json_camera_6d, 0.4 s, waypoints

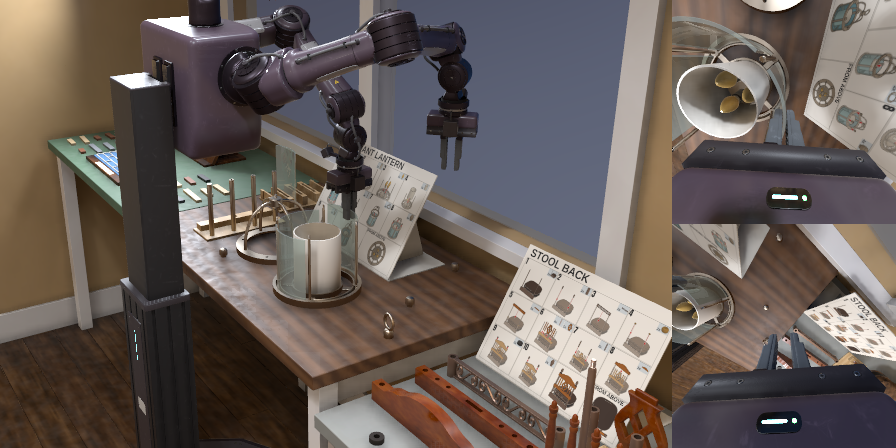R 263 -138 1968, 0 92 38, 97 9 -23, 18. L 33 -25 2183, -1 92 39, 81 -22 54, 5. Base. Camera 990, 0 -92 -38
{"right": {"position": [0.263, -0.138, 1.968], "rotation": [0.247, -0.370, 0.896, 0.969, 0.093, -0.229], "gripper": 0.018}, "left": {"position": [0.033, -0.025, 2.183], "rotation": [-0.587, -0.316, 0.746, 0.810, -0.222, 0.543], "gripper": 0.005}, "base": [0.000, 0.000, 0.000]}

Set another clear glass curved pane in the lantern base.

{"right": {"position": [0.263, -0.138, 1.968], "rotation": [0.247, -0.369, 0.896, 0.969, 0.093, -0.229], "gripper": 0.018}, "left": {"position": [0.033, -0.018, 2.186], "rotation": [-0.586, -0.314, 0.747, 0.810, -0.225, 0.542], "gripper": 0.000}, "base": [0.000, 0.000, 0.000]}
